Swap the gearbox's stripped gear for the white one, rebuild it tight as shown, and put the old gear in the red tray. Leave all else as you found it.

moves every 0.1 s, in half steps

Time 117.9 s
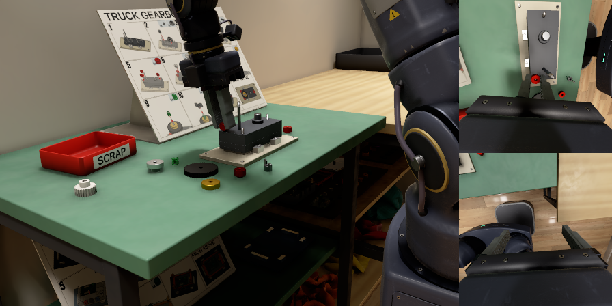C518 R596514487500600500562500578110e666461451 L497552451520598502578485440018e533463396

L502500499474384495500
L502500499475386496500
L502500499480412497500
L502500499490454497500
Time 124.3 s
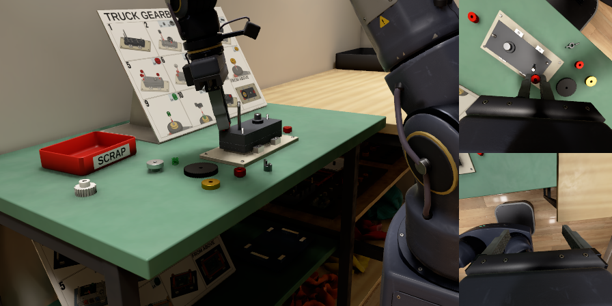C518 R596514487500600500562500578110e666461451 L497552451521598501500501400018e527463392

L502500499477390499500
L502500499476388498500
L502500499476388498500
L502500499475386496500
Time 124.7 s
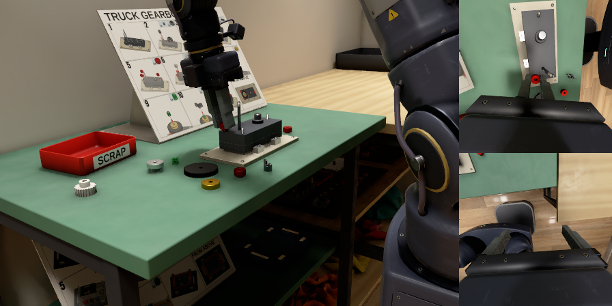C518 R596514487500600500562500578110e666461451 L497552451520598503573487433018e533463396

L502500499475388496500
L502500499475390496500
L502500499476396495500
L502500499485434496500
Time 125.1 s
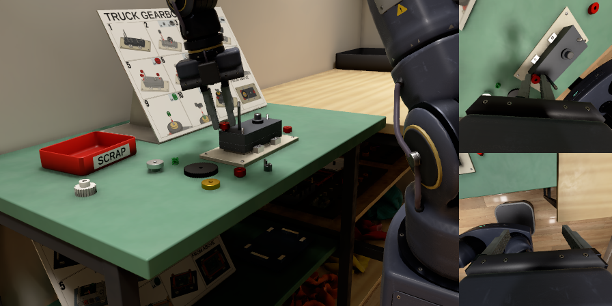C518 R596514487500600500562500578110e666461451 L497552451520598502598480504019e538463401

hold
hold
L502500499502500499500
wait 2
L502500499502504499510
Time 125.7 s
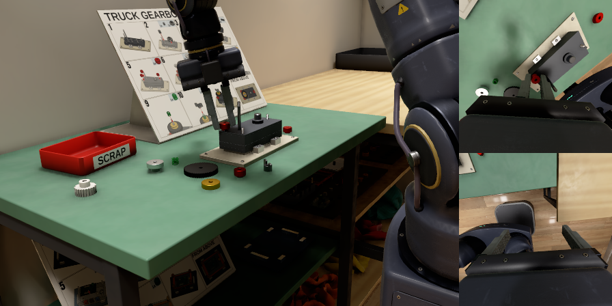C518 R596514487500600500562500578110e666461451 L497552451520598502597480510019e539464402

L502500499502510499505
L502500499504520499500
L502500499507534500500
L500500497514564499500
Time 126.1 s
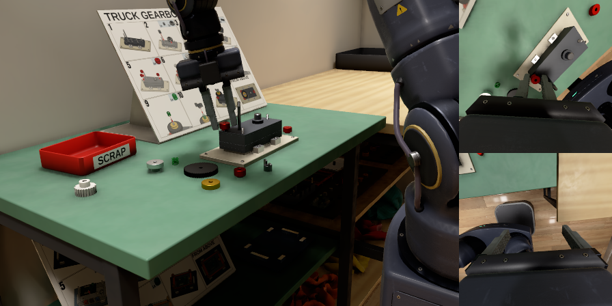C518 R596514487500600500562500578110e666461451 L497552451520598501598480495024e538464401

L500500497520594500500
L500498497524608502500
L500498497524614502500
L500498497524612502500
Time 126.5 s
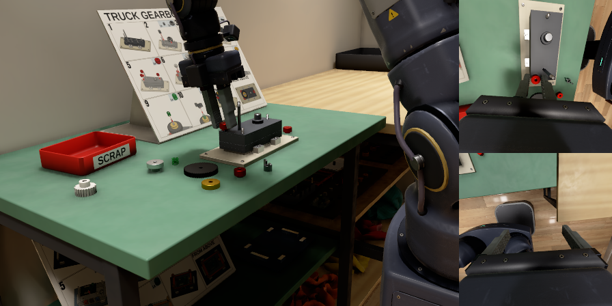C518 R596514487500600500562500578110e666461451 L497552451521598501567487427024e533463396

L500498497524610502500
L500500497524610502500
L502500499524612502500
L502498499524612502500
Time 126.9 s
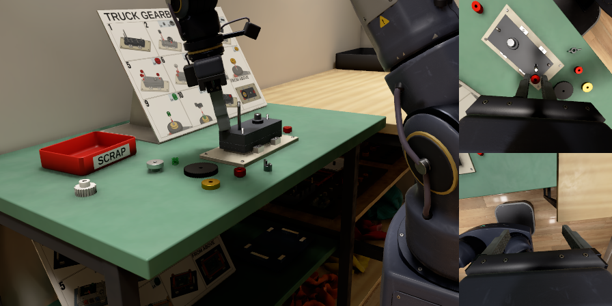C518 R596514487500600500562500578110e666461451 L497552451521598502503501400024e527463391

L500498497524612502500e480506487
L499498498524610502500
L500498500524614502500
L500498497524614502500
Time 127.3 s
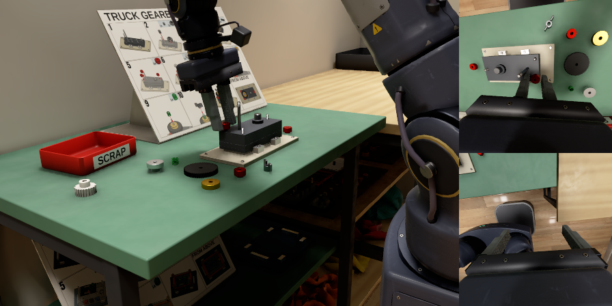C518 R596514487500600500562500578110e666461451 L497552451521598502423518438024e522465388

L500500497524612502500
L502500499522610503500
L502500499524614502500
L502498499524612502500
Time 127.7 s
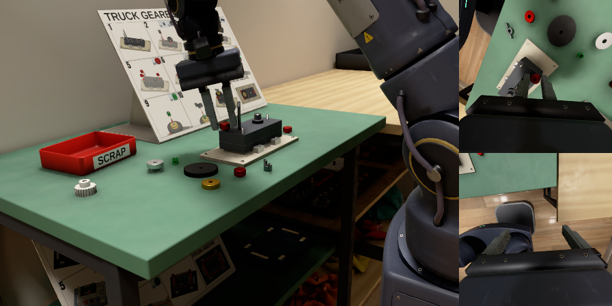C518 R596514487500600500562500578110e666461451 L497552451521598502404520517024e517466384

L500498497524612502500
L500498497524610502500
L502500499524610502500
L502500499524610502500
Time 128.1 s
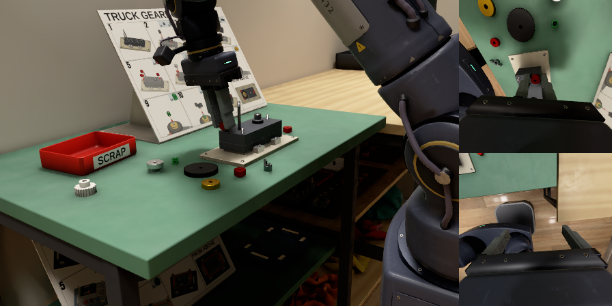C518 R596514487500600500562500578110e666461451 L497552451521598502448510585024e512469381

L502500499524610502500
L499498498524612502500
L500498497525612504500
L502498499525612504500
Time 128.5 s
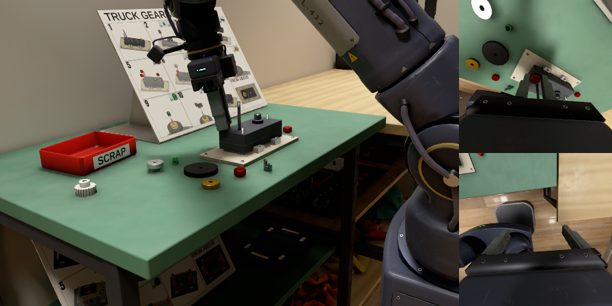C518 R596514487500600500562500578110e666461451 L497552451521598502527492596024e508472378

L502500499522604503500
L502500499513566500500
L502498499506526501500
hold
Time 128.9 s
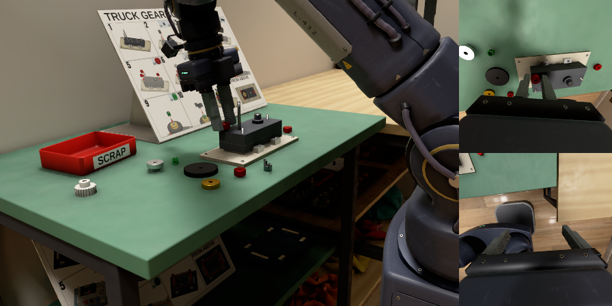C518 R596514487500600500562500578110e666461451 L497552451521598502569484571024e505474377

L500498497500500500500
hold
hold
L502500499500496500490
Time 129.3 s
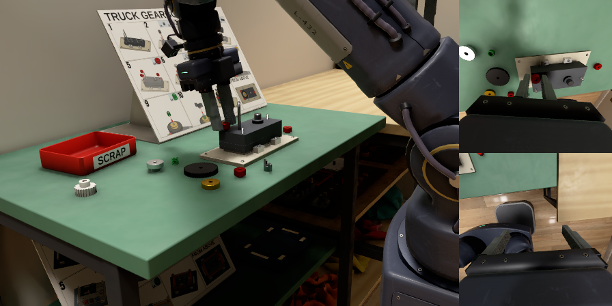C518 R596514487500600500562500578110e666461451 L497552451521598502569484570024e505474376

L502500499497490500500
L502498499497482500500
L502498499494468499500
L502498499487436500500
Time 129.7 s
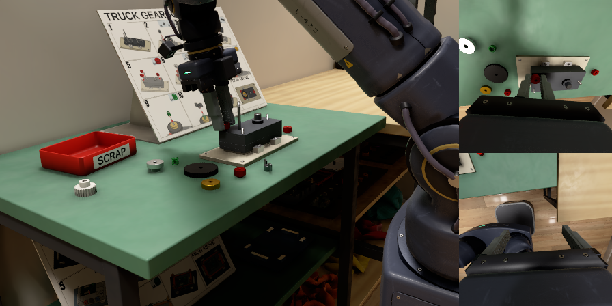C518 R596514487500600500562500578110e666461451 L497552451521598502559486580019e506474377

L502498499479406498500
L502500499478392497500
L502500499478388497493
L502500499476386498504
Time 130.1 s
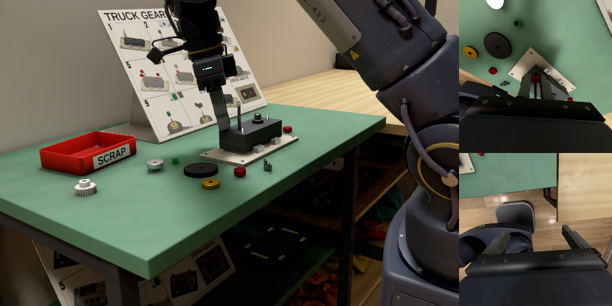C518 R596514487500600500562500578110e666461451 L497552451521598502490500599018e510470379

L502498499476386498500
L502498499473386497500
L502498499473388497500
L502498499475390496500e525488524
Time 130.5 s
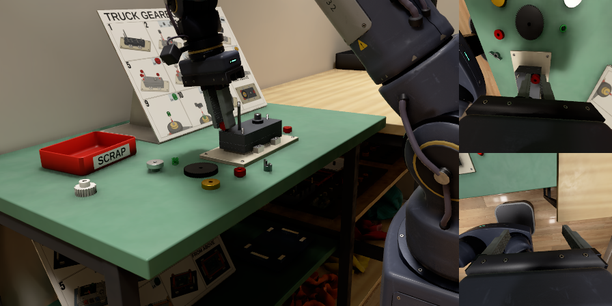C518 R596514486500600500562500578110e666461451 L497552451520598502421515559019e515468382

L502500499475388496500
L502500499475388496500
L502500499475386496500
L502500499476388495500
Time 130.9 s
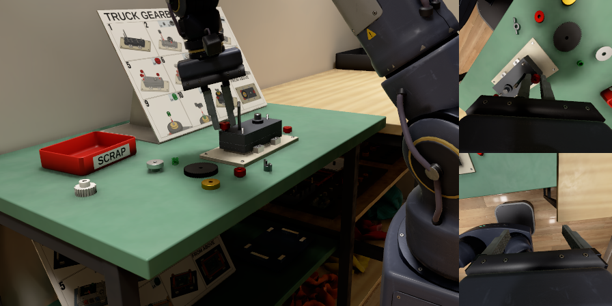C518 R596514487500600500562500578110e666461451 L497552451520598502404519479019e520465386

L502500499476388495500
L502500499478388497500
L502500499478388497500
L502500499478386497500
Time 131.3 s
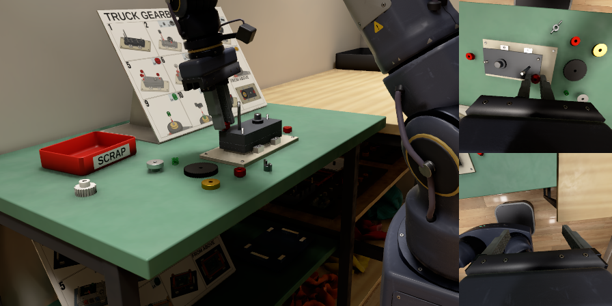C518 R596514487500600500562500578110e666461451 L497552451521598501452511413018e525464389

L502502499478388497500
L502502499476386498500
L502500499476388498500
L502500499476390498500
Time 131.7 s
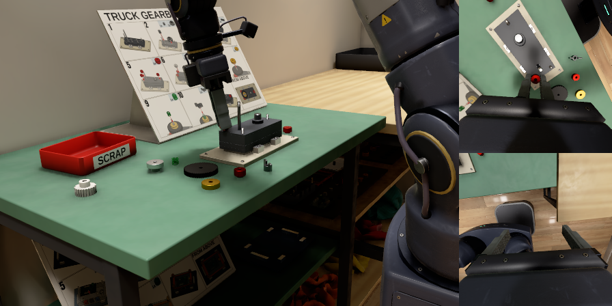C518 R596514487500600500562500578110e666461451 L497552451521598502532495405018e529463393

L502500499476390498500
L502500499475388496500e531502532
L502500499475388496500
L502500499473388497500
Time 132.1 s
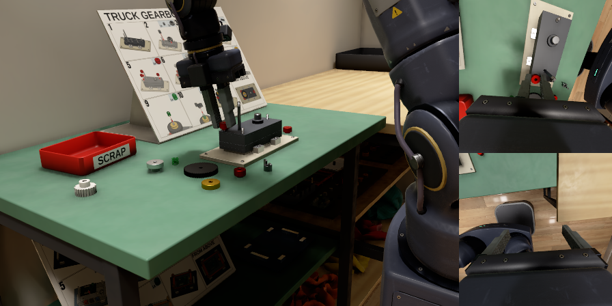C518 R596514487500600500562500578110e666461451 L497552451520598503589482459019e536463398

L502500499475394496500
L502500499485432496500
L502500499496476498500
hold
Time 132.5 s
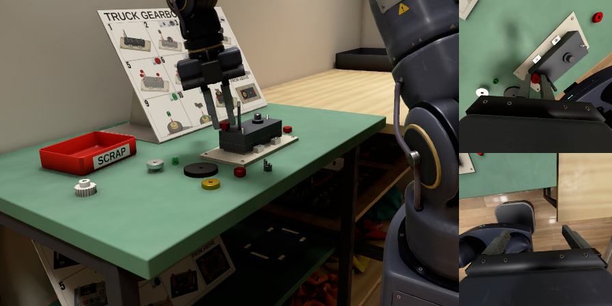C518 R596514487500600500562500578110e666461451 L497552451520598502597480509019e539464402

hold
L502500499502504499510
L502500499502510499505
L502500499504520499500
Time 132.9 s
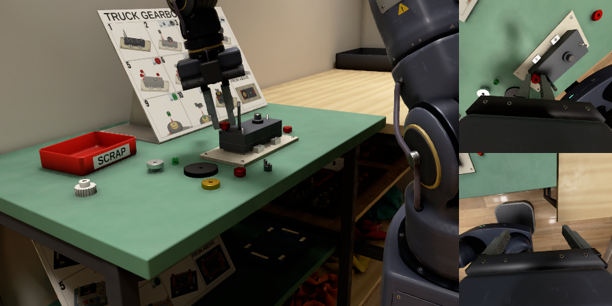C518 R596514487500600500562500578110e666461451 L497552451520598502598480505019e539464402

L502500499507534500500
L502500499514564499500
L502500496520594500500
L499498496523608501500
